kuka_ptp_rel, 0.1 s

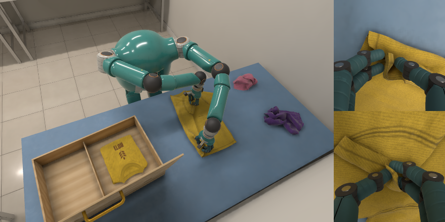R joints 133 1 -90 76 -76 74 100, 337 228 29, 1 -1 -100, -100 0 -1, 0, tips 0 -4 142, 12 8 145, -12 6 144. L joints 124 44 -105 62 -66 73 -115, 641 135 38, 1 -1 -100, -90 -43 0, 14, tips 0 16 144, 12 -15 145, -12 -15 146. Torso joints 383. Base. Camera 969 -271 1030, -52 26 -82, 37 93 5

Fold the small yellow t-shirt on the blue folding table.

L: GRIP(0.2)
L: SET_thumb({thumb_x 0.0, thumb_y -2.5, thumb_z -1.1})
L: SET_index({index_x 0.0, index_y 1.8, index_z -1.2})
L: SET_middle({middle_x 0.0, middle_y 2.0, middle_z -1.2})
